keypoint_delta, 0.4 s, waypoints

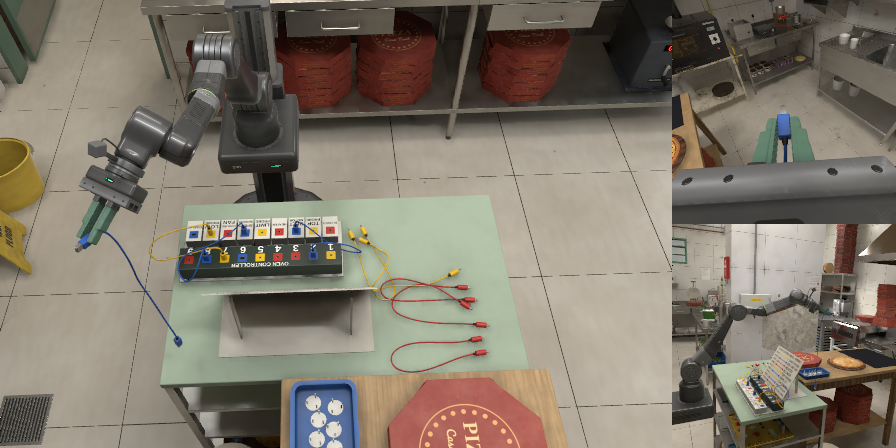R -466 920 636, -43 39 -81, -88 1 47, 14. Base. Camera 1536, -1 81 58, 100 1 0

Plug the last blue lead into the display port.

R504518484488506509512505496 B500500500
